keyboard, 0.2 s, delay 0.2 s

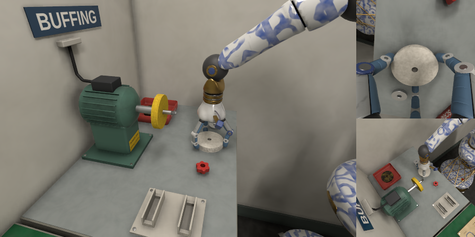R 106 410 552, 0 100 0, -91 0 41, 93, tips 0 -56 147, 47 26 147, -46 26 147. Base. Camera 427, 0 51 86, 100 0 0

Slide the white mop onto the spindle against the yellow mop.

> a5 r20 s4 i2 j5 x15
